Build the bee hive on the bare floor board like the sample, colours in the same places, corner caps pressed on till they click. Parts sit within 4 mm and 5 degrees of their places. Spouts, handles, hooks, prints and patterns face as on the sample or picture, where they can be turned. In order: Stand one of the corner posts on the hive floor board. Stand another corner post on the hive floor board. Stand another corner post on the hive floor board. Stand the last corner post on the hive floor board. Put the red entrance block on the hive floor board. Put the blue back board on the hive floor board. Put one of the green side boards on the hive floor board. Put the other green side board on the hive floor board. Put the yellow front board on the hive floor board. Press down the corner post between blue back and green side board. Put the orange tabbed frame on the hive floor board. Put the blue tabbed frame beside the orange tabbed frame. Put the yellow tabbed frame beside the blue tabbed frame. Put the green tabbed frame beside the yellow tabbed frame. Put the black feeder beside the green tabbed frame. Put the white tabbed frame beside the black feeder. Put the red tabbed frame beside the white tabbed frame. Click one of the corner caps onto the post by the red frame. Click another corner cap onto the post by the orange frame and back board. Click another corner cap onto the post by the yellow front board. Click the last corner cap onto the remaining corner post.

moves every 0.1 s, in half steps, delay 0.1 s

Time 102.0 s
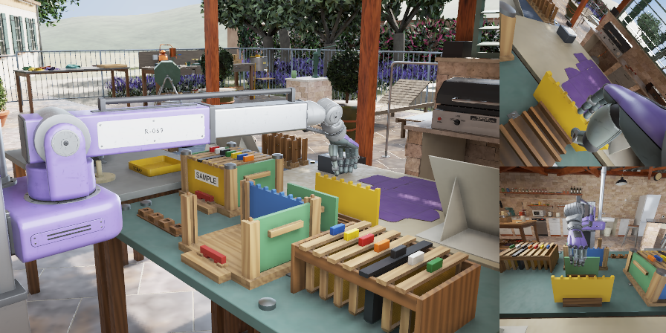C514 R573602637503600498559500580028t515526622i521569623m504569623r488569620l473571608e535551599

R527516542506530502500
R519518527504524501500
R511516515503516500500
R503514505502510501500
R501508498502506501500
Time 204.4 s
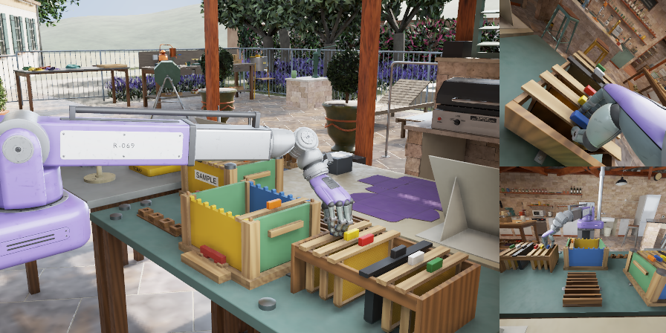C514 R555614543500600500566500424023t515528622i521567623m504566622r487567620l472569608e510562553

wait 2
Rt500514498i501495499m500495500r500499500l500499500
Ri501492499
Rt501514498m500495500
Rt501512498i500493499m500495500
Rt502515496i499490497
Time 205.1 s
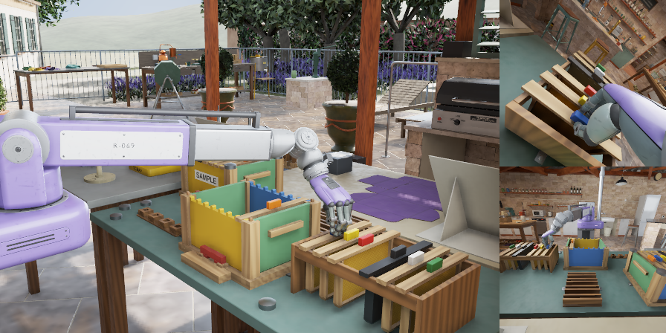C514 R555614543501600500566500424010t515538621i522562623m504563623r488566620l472568608e510562553

R498500499t502518494m500495500
Rt502519493m500494499
Rt501520493
Rt501520492
hold
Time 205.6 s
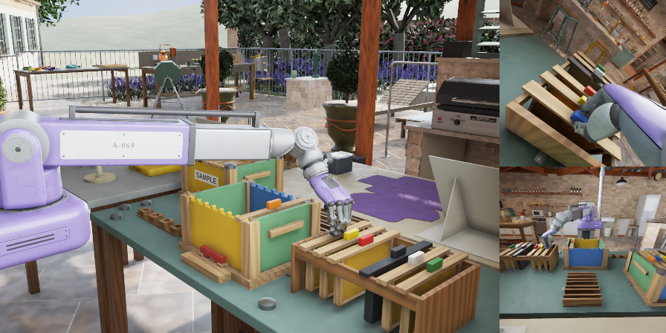C514 R555614543501600500566499425008t515540623i521562623m503563624r488566620l472568608e510562553

hold
R500490497
R500474497
R498446499
R498422499t502507496
R498400499
